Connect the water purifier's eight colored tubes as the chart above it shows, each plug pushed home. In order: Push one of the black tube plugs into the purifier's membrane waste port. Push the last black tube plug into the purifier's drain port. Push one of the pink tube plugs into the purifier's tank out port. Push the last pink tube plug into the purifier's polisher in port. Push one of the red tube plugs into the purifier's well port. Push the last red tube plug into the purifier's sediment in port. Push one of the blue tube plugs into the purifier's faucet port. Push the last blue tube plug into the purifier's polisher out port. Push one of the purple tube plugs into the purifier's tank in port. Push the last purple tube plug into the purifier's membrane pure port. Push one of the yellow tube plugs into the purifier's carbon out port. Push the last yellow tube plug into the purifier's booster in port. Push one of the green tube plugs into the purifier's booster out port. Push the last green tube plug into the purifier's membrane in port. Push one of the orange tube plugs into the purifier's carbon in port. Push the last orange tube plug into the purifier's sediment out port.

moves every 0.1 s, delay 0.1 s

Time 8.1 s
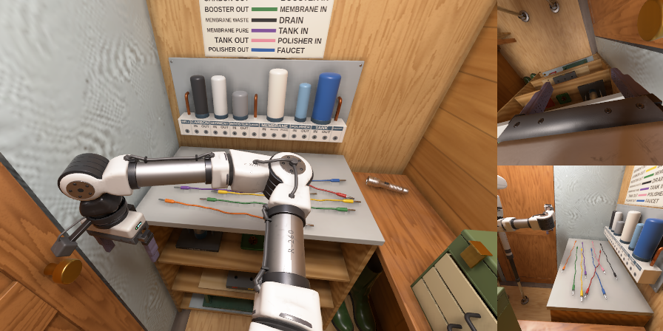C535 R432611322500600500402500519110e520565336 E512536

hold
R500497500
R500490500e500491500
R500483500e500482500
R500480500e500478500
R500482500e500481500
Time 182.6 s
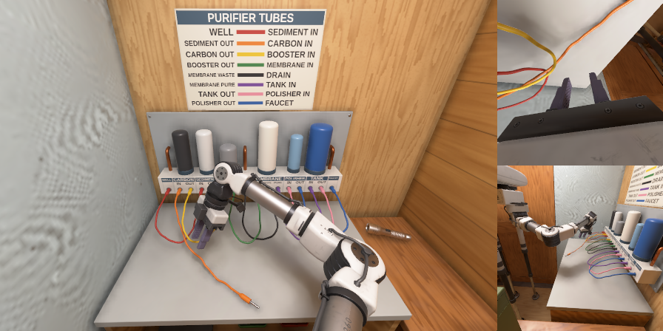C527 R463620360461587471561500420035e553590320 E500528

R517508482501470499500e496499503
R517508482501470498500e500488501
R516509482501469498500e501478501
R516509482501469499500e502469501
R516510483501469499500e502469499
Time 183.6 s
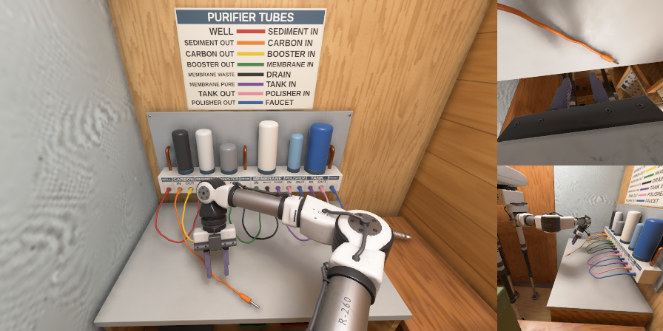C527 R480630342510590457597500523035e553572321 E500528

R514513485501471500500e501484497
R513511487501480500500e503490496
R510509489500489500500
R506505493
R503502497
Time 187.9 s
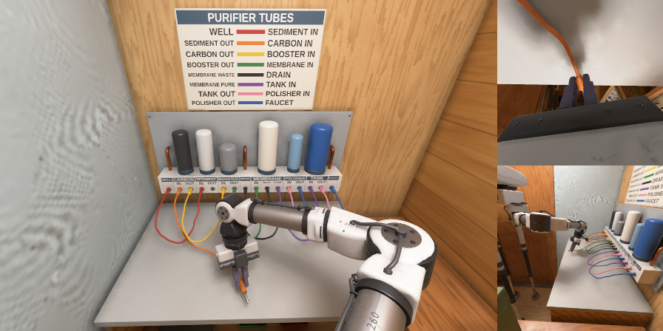C527 R495639343509594466597500526013e563568312 E500528

R491487515500530500500e500495499
R491488515499529500500e500495499
R491489516499529501500e500496499
R491489516500530501500
R491489517500530500500
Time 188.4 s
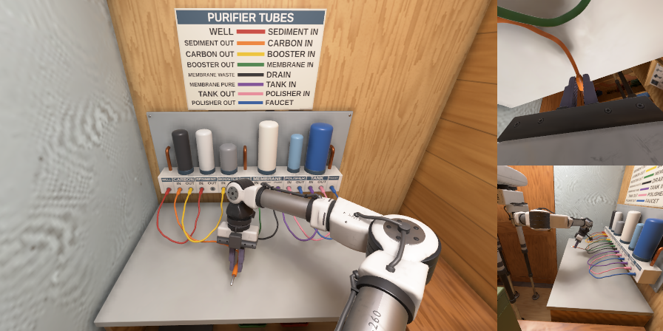C527 R491633350492593465597500477013e563566311 E500528

R490490517500530500500e501495498
R490491517500530501500e501492497
R490491517500530501500e502492496
R490490517500529501500e502493496
R490490517500529501500e501492497
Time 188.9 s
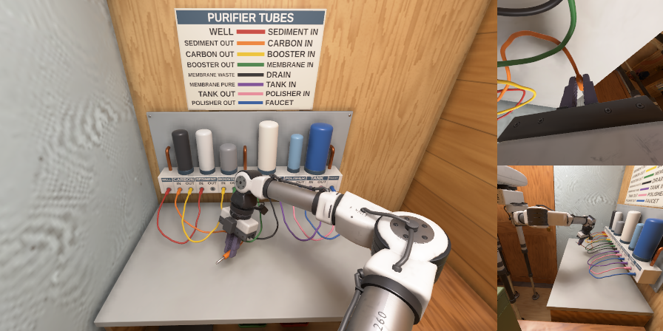C527 R485628359474593474570500429013e564563310 E500528

R490491517500530501500e501490496
R490491517500530501500e500488496
R491491517500530501500e499486496
R491491517500530501500e497485497
R491491517500530501500e496483497
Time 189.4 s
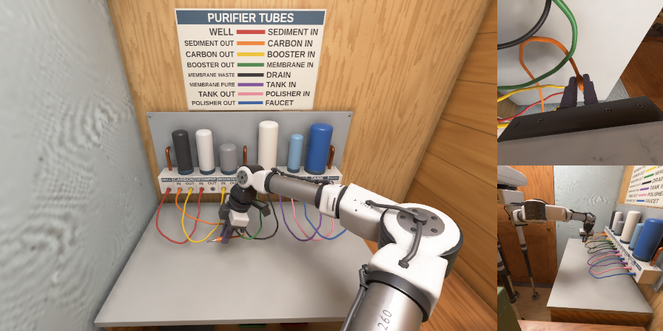C527 R480623369463593492522500402013e564558308 E500528

R490490517500529501500e496489499
R490490518500529501500e497495501
R490491518500530501500e497502504
R490491517501530500500e496502505
R490491517501530500500e493498506
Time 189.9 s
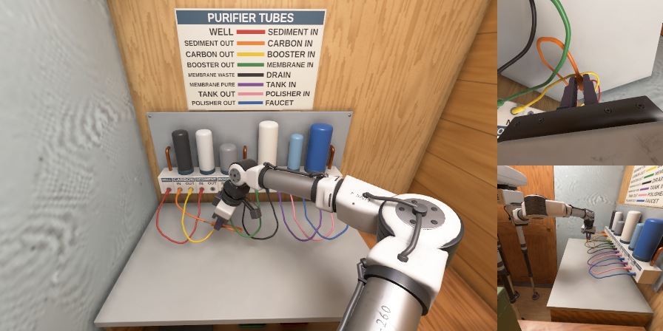C527 R474618378463592513467500406013e562553308 E500528

R490491518500530501500e490495507
R491491518500530501500e488498510
R491492518501530501500e487501512
R491492518501530501500e483498513
R490494518501530500500e480501516
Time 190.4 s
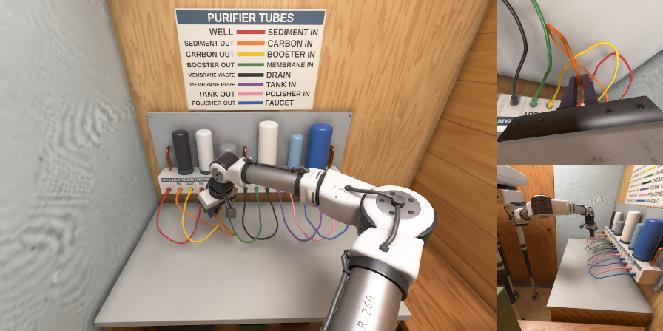C527 R469613387475592531422500437013e556553313 E500528

R490495518501530500500e477498516
R491499519501530501500e475502518
R493503521500529500500e474509519
R495509528500523500500e472512520
R496513535501516500500e472511518
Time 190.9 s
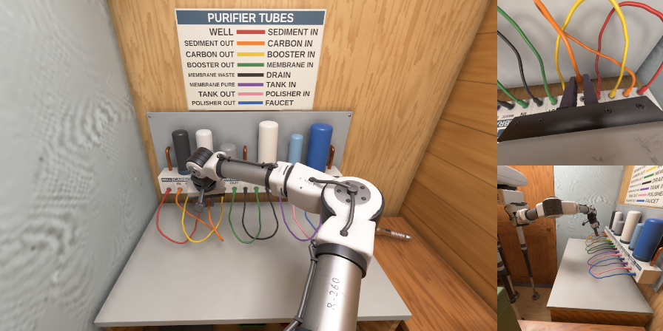C527 R465613398494592540401500486013e544554322 E500528

R498512531501509500500e478508513
R499509522
R500505511
hold
R500500500
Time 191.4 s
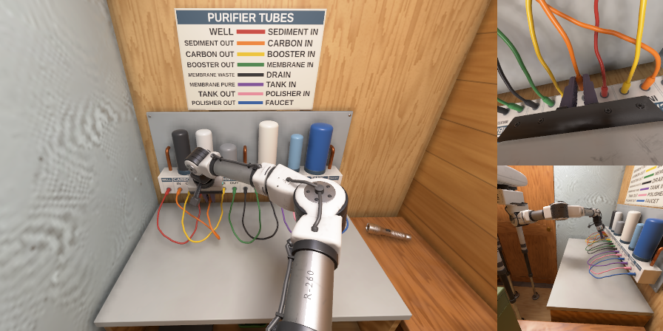C527 R464618410499591541400500498013e534559328 E500528

hold
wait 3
R500497501496500500500
R500496503492500500500
R500497504
R500499504
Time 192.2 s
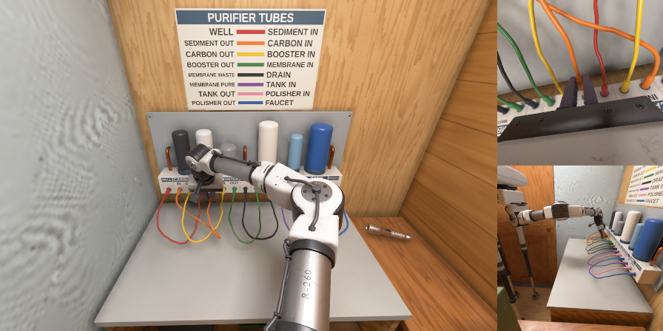C527 R464616411499594534400500497013e531559330 E500528

R500500505
R500500507
R500500509
R500500510
R500499512
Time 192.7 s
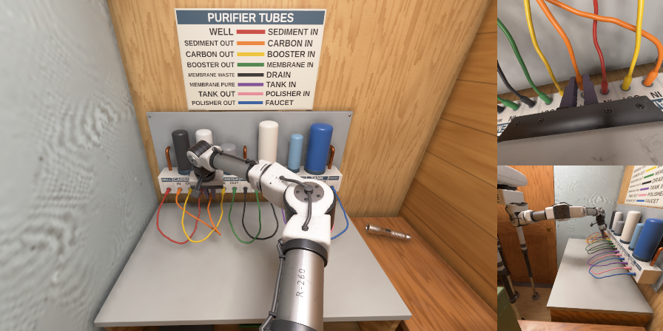C527 R464616414499594534400500497013e529560330 E500528

R500499513
R500499515
R500499515
R500499515
R500499513
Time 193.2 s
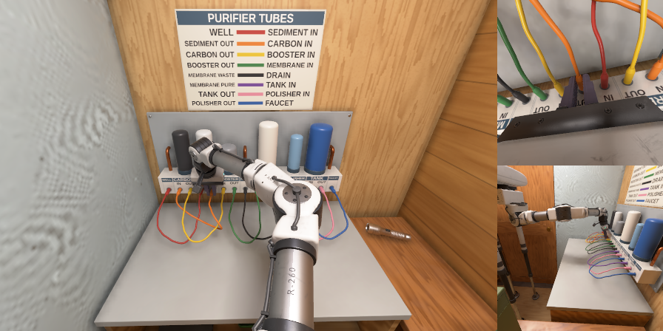C527 R463616419499595532400500497013e524563333 E500528

hold
hold
R500500504e502495499
R500500500
hold
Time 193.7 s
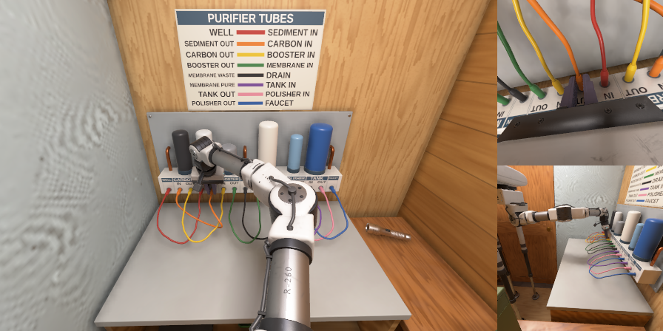C527 R463617420499595533400500497013e524562333 E500528

R500499500
hold
hold
R500499500500500500518
hold
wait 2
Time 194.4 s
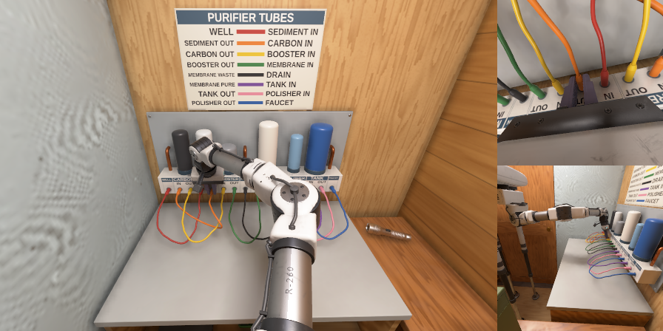C527 R463616420499594533400500497017e524562332 E500528

hold
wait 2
R500500501
R500496496
R500488487
R501484474
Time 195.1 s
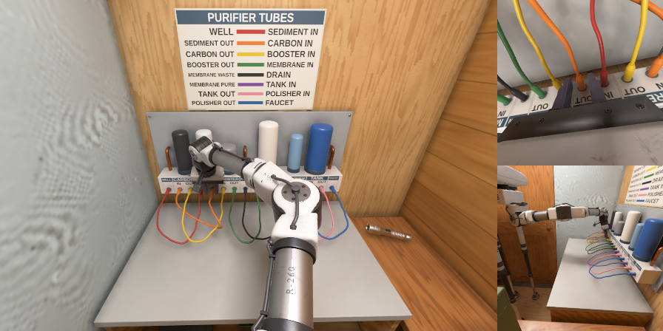C527 R463615419499594534400500497031e525561332 E500528

R502486458e529482485
R512491450500500500515e539481479
R528495451501498500500e549483471
R542496457502497500500
R551496465503497500500
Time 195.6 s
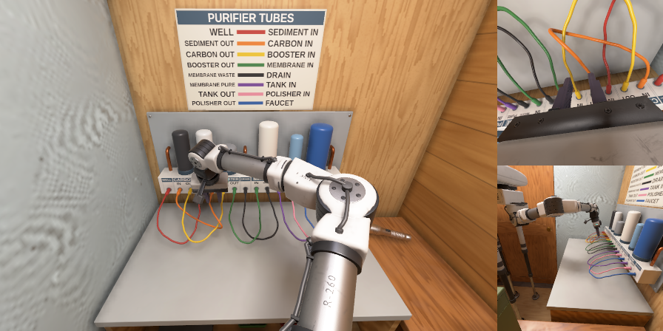C527 R472609397499593536400500495031e542553323 E500528

R556495471503497500500e553497456
R558496473503496501500e550500452
R558495473503496501500e546502448
R558495474503496500500e542505446
R558495474504496500500e537507443
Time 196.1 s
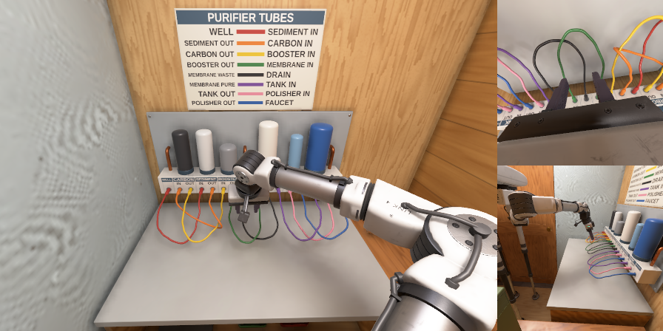C527 R502606382495590542401500489046e570551299 E500528

R558495474504497500500e533511441
R558495474503497501500e528514440
R557495474503496501500e523516440
R557495474504496500500e518518440
R557495474504497500500e513521442
